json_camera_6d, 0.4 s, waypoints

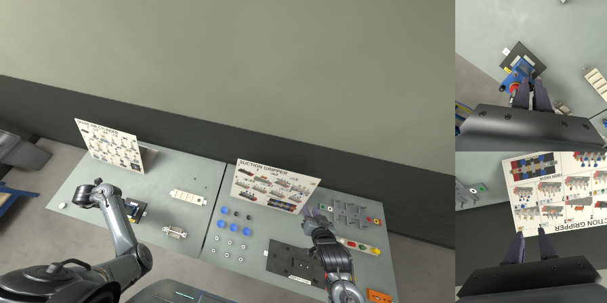R 342 246 634, 18 -30 94, -97 -23 12, 30. L -558 264 786, 0 44 90, 96 -26 13, 13. Base. Head 15 64. Camera 992, 0 -44 -90
{"right": {"position": [0.342, 0.246, 0.634], "rotation": [-0.177, 0.926, 0.334, -0.967, -0.227, 0.116], "gripper": 0.030}, "left": {"position": [-0.558, 0.264, 0.786], "rotation": [-0.291, -0.859, 0.421, 0.957, -0.261, 0.128], "gripper": 0.013}, "base": [0.000, 0.000, 0.000], "head": [0.262, 1.117]}

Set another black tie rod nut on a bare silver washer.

{"right": {"position": [0.342, 0.246, 0.634], "rotation": [-0.177, 0.926, 0.334, -0.967, -0.227, 0.117], "gripper": 0.030}, "left": {"position": [-0.558, 0.266, 0.785], "rotation": [-0.478, -0.789, 0.386, 0.878, -0.430, 0.210], "gripper": 0.008}, "base": [0.000, 0.000, 0.000], "head": [0.264, 1.117]}
